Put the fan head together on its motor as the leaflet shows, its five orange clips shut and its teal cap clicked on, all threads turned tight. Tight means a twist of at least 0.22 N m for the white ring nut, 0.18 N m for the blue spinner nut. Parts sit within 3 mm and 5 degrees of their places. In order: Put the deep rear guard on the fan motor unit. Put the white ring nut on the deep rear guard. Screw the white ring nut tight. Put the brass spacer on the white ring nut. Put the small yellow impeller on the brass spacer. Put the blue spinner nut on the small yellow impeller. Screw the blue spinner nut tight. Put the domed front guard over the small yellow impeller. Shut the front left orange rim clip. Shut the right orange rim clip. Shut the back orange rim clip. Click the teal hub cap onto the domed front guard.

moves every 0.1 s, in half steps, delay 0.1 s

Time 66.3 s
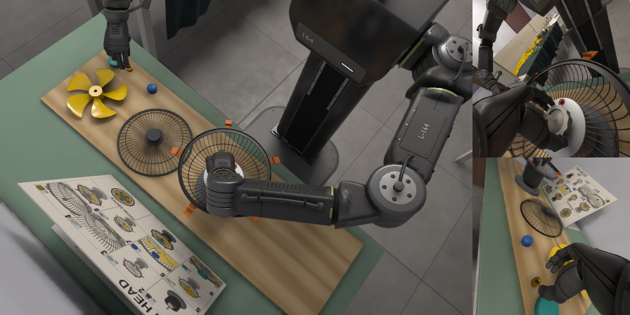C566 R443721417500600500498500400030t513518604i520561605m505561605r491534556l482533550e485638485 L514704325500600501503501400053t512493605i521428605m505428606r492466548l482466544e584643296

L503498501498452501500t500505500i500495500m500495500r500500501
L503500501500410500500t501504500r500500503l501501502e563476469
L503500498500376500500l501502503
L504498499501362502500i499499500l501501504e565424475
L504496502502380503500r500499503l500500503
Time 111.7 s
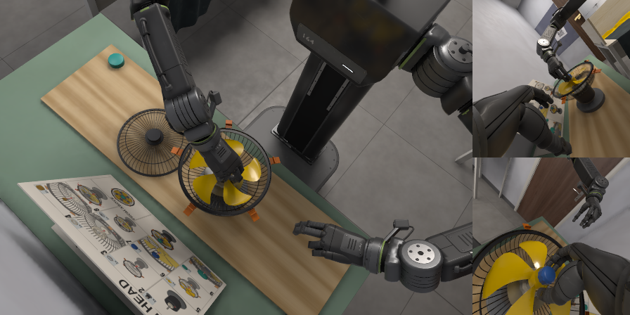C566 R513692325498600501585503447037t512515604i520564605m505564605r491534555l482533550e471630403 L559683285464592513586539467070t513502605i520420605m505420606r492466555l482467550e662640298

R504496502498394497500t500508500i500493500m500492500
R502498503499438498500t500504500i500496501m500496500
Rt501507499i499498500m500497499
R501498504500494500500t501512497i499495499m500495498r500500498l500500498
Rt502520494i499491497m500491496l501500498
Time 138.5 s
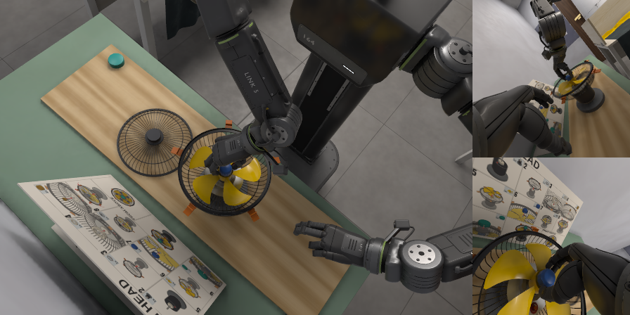C566 R514692325500600500402500483031t511517604i520561605m506560605r492536547l482535543e501603378 L560683284464592513586539467070t513502605i520420605m505420606r492466555l482467550e661640298

R501498504499370498500r500500504l500499502e402524580
R501498504500360500500r500499502l500500501
R501498504500356500500r500500502l500500501
R501498504497356499500l501499502e419532594
R502498506499356498500e426542590
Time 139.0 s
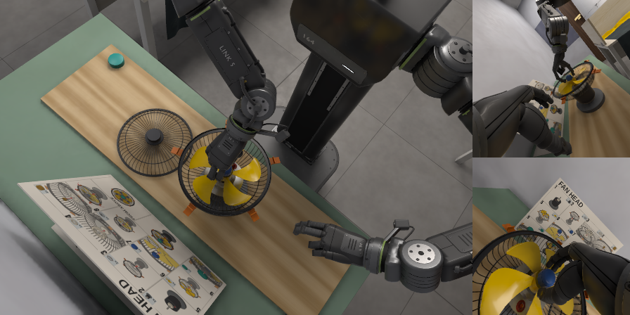C566 R514693324500600501443501418036t512514604i520563605m506563605r492534552l482533547e486606391 L559683285464592513586539467070t513502605i520420605m505420606r492466555l482467550e661640298

R500498507497364499500r500500502l500500501e446536569
R498498504496380498500l500500501e471516542
R494496499493396497500e477526526
R497496495493402497500l500500501
R497494495496396498500
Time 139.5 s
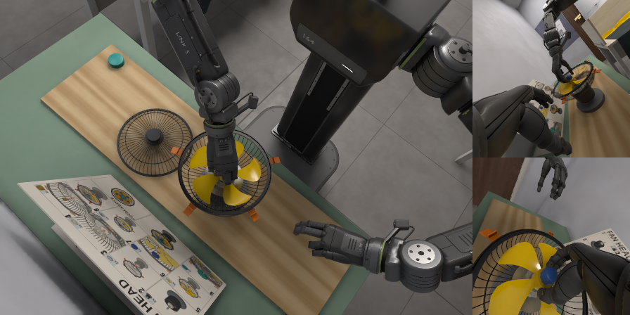C566 R514693326499600503527503404036t512514604i520563605m506563605r492534555l482532549e476610403 L559683285464592513586539467070t513502605i520420605m505420606r492466555l482467550e662640298

R498496501498386497500
R499498503499372496500
R501498504498362494500e508602451
R502498503498356494500
R505496504498362494500t501503500i500497500m500498500e543542415
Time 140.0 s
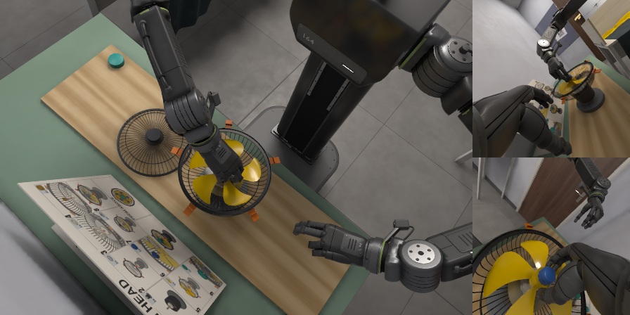C566 R513693325498600502586503448036t512515604i520563605m506563605r492534555l482532550e471631403 L559683285464592513586539467070t513502605i520420605m505420606r492466555l482467550e662640298

R505496504499398496500t501509500i500492500m500492500
Rt501503500i500499500m500499500
R501498504500476500500t501510498i500496499m500496499r500500499l500501499
Rt501516496i499493498m499494498r500500497l501500498
R499500503498502501500t501521493i499490497m499490496l501500498
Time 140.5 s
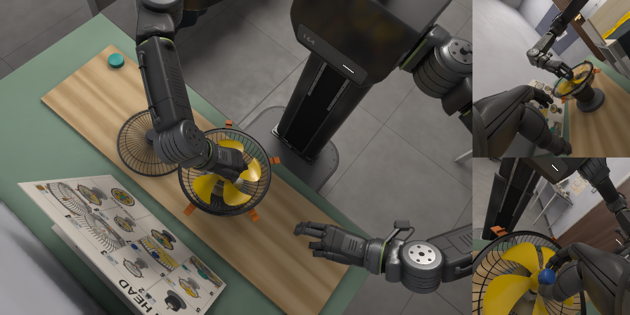C566 R514692325500600500600500509027t513520604i520559605m506560605r492534555l482532550e477637391 L560683284464592513586539467070t513502605i520420605m505420606r492466555l482467550e662639298

R501500502498510501500t501516495i499493498m500492497l501500498
R501500502499546503500t501517495i499491498m500491497r500500498l501500498e483488529
R501500502501586502500r500500498
R499498503500620500500t501518494r500500498l500500498e465456573
R499498503499634498500t501520494i499491498m500490497r499500498l500500498
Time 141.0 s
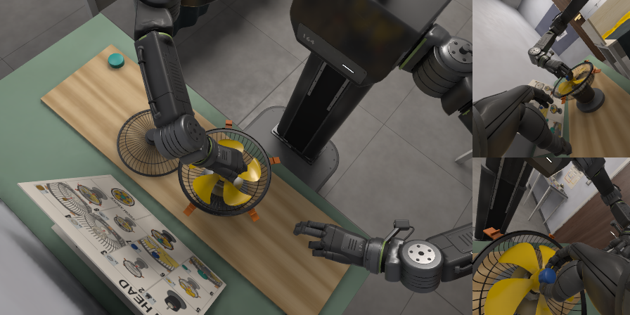C566 R514692325499600500600501491023t513522604i520557605m505558604r492534551l483533547e475635395 L560683285464592513586539467070t513502605i520420605m505420606r492466555l482467550e662640298

R498498501498634497500r499500498e490406556
R500500500496628498500i498490498r500500498l500501498
R500498500496610498500m499490497r500501498
R501498502496588498500
R498498501498568497500e586368456
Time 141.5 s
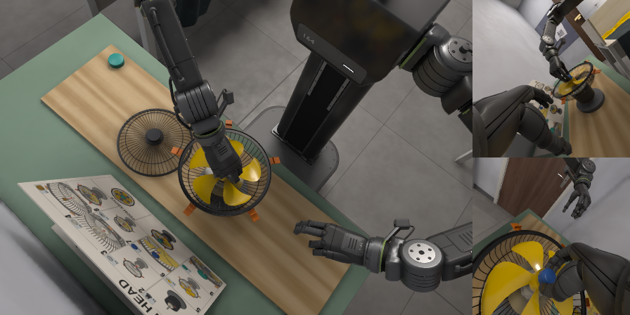C566 R514692325498600501558502418023t514522604i520557605m506557604r492534549l482533544e474616404 L560683285464592513586539466070t513502605i520420605m505420606r492466555l482467550e661640298

R498500504501556497500t501522493i499492498m500492498r500501499l500501499
R498500504502550499500
R498500504500552500500e471536515
R498500504500576500500
R497500502499604503500
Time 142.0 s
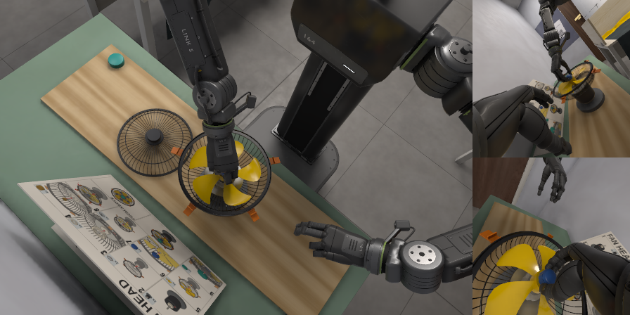C566 R514692325500600501521501402022t512522604i520556605m506558605r492535547l482535543e482602400 L560683284464592513586539467070t513502605i520420605m505420606r492466555l482467550e661640298

R496500501499628503500t503520493i499491497m499489496r499501499
R496500501498640504500e526530431
R497500502497644502500e555508411
R497500502499644503500e579488402
R498500504499644503500e610462398
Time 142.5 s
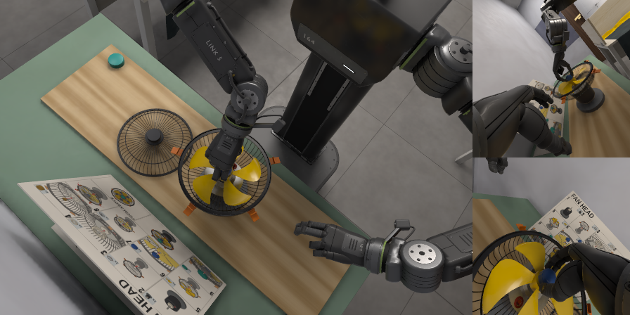C566 R514692325501600501445501416022t513522604i520557605m505557605r491536547l482535543e482611393 L560683284464592513586539467070t513502605i520420605m505420606r492466555l482467550e661640298

R498500504502640503500e622452406
R499498506501608504500m499492497
hold
hold
hold
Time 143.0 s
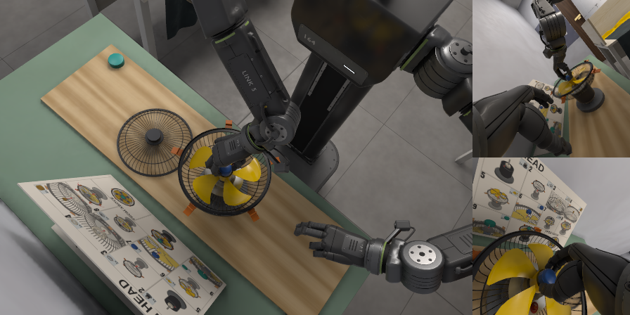C566 R514692324501600500402501483022t513522604i520556605m505557605r491536547l482535543e500604378 L560683284464592513586539467070t513502605i520420605m505420606r492466555l482467550e661640298

hold
hold
Rt501517495i499493499m500493498
R498500504500498500500t500507498i500497499m500497499
R498500504500496500500t500499500i500501500m500501500
